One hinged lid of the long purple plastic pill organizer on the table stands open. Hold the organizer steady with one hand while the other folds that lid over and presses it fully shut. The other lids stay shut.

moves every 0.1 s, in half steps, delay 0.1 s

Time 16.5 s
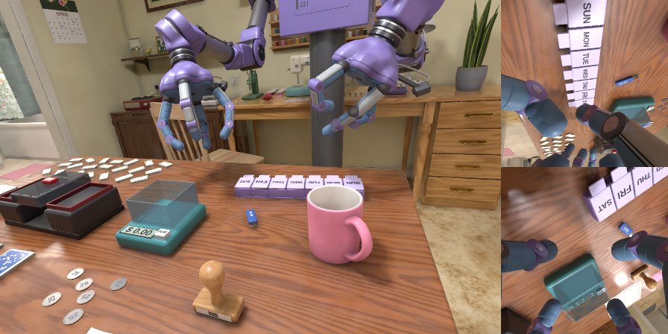C522 R467540402515587452501452412085t500447679i553500679m500552679r447500679 L537538388446584498541525412015t500500679i535500632m500466632r466500632

hold
hold
hold
hold
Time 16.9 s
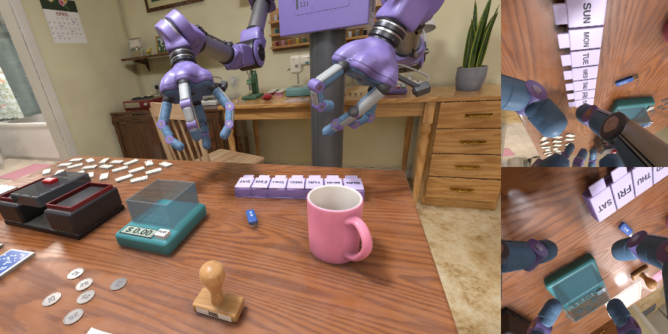C522 R467540402515587452501452412085t500447679i553500679m500552679r447500679 L537538388446584498541525412015t500500679i535500632m500466632r466500632

done
